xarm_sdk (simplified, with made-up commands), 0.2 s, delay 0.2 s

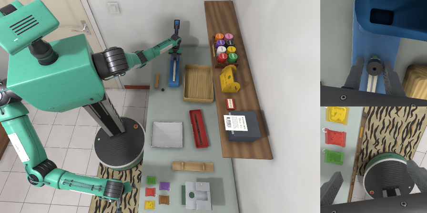R 570 74 195, 0 0 -100, 0 -100 0, 110. L -317 751 89, 1 0 -100, 48 88 1, 33. Base. Camera 678 285 1229, -45 13 -88, 35 94 -4
right.set_servo_cartesian([570.2, 74.2, 195.3, 179.9, -0.2, 0.0])
right.set_gripper_position(850)
left.set_servo_cartesian([-317.0, 751.1, 89.5, 179.6, 0.5, 151.6])
left.set_gripper_position(255)
base.move(0.0, 0.0, 0.0)

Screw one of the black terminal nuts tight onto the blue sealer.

right.set_servo_cartesian([570.1, 74.2, 195.4, 179.9, -0.2, 0.1])
left.set_servo_cartesian([-317.5, 751.7, 89.5, 180.1, 0.4, 202.3])
